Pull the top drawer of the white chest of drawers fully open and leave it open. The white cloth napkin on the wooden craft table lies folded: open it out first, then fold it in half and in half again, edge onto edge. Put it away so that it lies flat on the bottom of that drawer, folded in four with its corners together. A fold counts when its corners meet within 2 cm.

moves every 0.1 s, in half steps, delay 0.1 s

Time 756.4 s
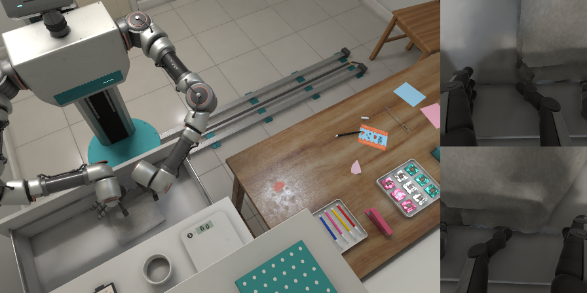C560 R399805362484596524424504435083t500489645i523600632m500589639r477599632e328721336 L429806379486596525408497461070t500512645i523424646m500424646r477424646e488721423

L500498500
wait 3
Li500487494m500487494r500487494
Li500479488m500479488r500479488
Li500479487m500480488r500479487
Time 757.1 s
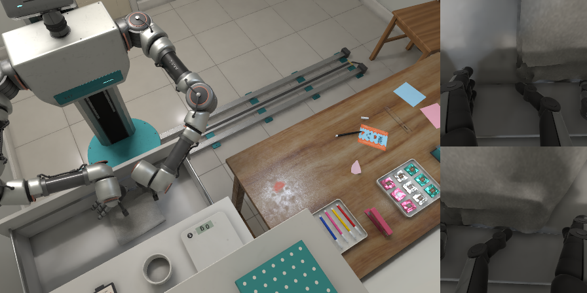C560 R399805362484596524424504435083t500489645i523600632m500589639r477599632e328721336 L429806379486596525408497461072t500512645i523422645m500422645r477422645e488721423

Li500486490m500486490r500486490
hold
Lm500496497
Lt500501500
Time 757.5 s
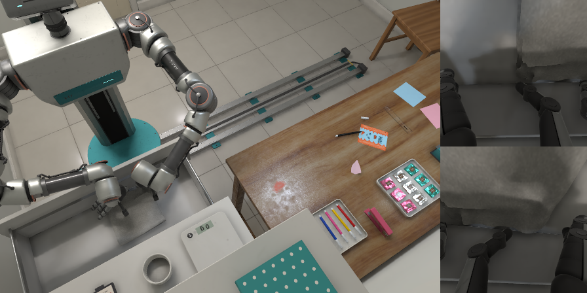C560 R399805362484596524424504435083t500489645i523600632m500589639r477599632e328721336 L429806379486596525408497461093t500513645i523401632m500402633r477401632e488721423

hold
Lt500501500
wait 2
R500508500 L494504499
R500518498 L488506497
R499520498 L489508495
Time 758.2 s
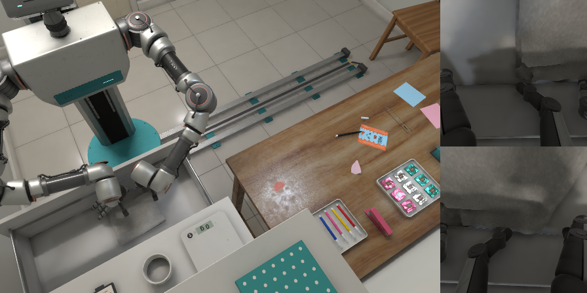C560 R399807362484596524424504435083t500489645i523600632m500589639r477599632e329721336 L429806379486596525408497461095t500513645i523400632m500400631r477400632e488721423

R499520498 L489508495
R498520500 L489508495
R498518500 L490506498
L494508499
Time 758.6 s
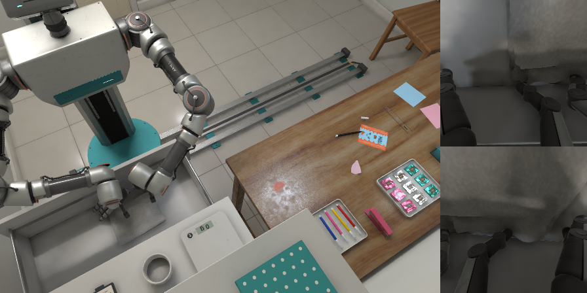C560 R399811361484596524424504435082t500489645i523600632m500589639r477599632e329724337 L426808378486596525408497461095t500513645i523400632m500400631r477400632e486722421

R498508500 L498510500
L500510498
L500508498
L500508498
